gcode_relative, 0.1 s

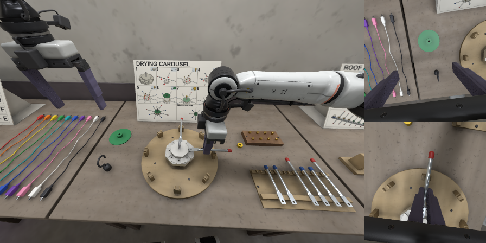R 404 -116 843, 0 0 -100, -99 12 0, 7. L 492 289 1008, 0 0 -100, -11 -99 0, 128. Base. Camera 153 -6 1229, 73 -6 -68, -8 -100 0

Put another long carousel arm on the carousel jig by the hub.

T1 G91 G1 X0.1 Y1.1 Z-1.6 A0.0 B0.0 C0.0 S0.4
